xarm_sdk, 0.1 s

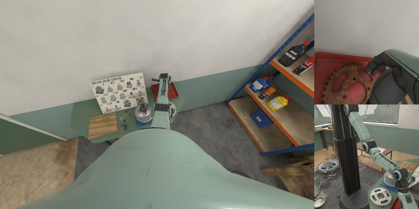R 802 -116 53, -10 4 -99, 91 -41 -11, 96, tips 19 -1 148, 30 113 150, 8 114 150, -14 48 79. Base. Head -3 58. Camera 99 -4 894, 53 -3 -85, -5 -100 0
arm.set_servo_cartesian([802.5, -116.3, 53.0, -173.9, 0.2, 65.6])
arm.set_gripper_position(710)
arm.move_thumb(19.4, -1.3, 148.3)
arm.move_index(30.4, 113.5, 150.1)
arm.move_middle(8.0, 114.4, 149.6)
arm.move_ring(-13.6, 48.4, 79.4)
base.move(0.0, 0.0, 0.0)
head.move(-3.1, 58.1)

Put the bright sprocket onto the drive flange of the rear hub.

arm.set_servo_cartesian([799.5, -116.1, 67.9, -173.8, 0.2, 65.6])
arm.set_gripper_position(709)
arm.move_thumb(19.5, -0.8, 148.3)
arm.move_index(30.5, 114.3, 150.1)
arm.move_middle(7.7, 114.0, 149.6)
arm.move_ring(-13.6, 48.6, 78.7)
